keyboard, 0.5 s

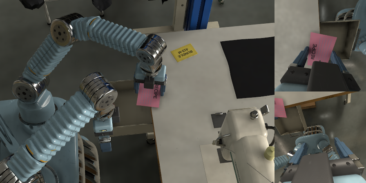R -98 1044 500, 0 100 0, 11 0 -99, 94. L 37 1167 717, 0 100 0, -99 0 13, 76. Camera 1964, 0 85 52, 100 1 0

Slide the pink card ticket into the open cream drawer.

L> a60 f9 s7 q11 x3
